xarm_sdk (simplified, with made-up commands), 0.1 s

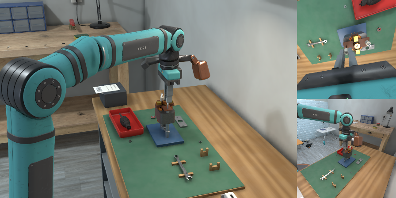R 558 400 194, 0 -1 -100, -3 100 -1, 13. Camera 218 -686 728, 21 88 -43, 97 -24 -1
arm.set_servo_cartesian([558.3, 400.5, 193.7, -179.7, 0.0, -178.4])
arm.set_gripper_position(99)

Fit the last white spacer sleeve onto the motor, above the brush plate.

arm.set_servo_cartesian([558.5, 400.9, 187.3, -179.7, 0.0, -178.4])
arm.set_gripper_position(0)
